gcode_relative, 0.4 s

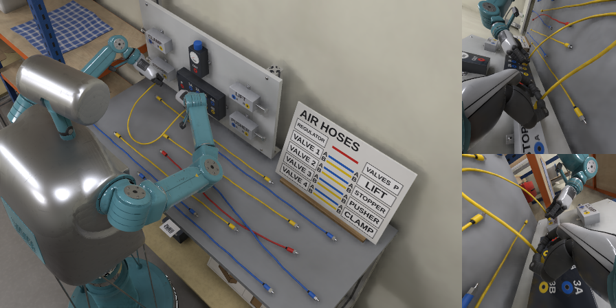R 590 129 108, 44 12 -89, 8 98 17, 0, tips 20 38 106, 20 54 108, 6 45 63. L 590 321 115, 44 0 -90, -8 100 -4, 0, tips 20 -38 106, 20 -53 109, 7 -45 63. Base. Camera -204 -853 1337, 46 44 -77, 69 -72 0

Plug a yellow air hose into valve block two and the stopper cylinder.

T1 G91 G1 X-8.8 Y2.2 Z-2.3
T1 M100 (thumb) 0.1 -1.5 0.6
T1 M100 (index) 0.1 1.7 0.6
T2 G91 G1 X-9.6 Y-3.4 Z-0.2
T2 M100 (thumb) -0.1 5.4 3.5
T2 M100 (index) -1.0 -3.9 3.7
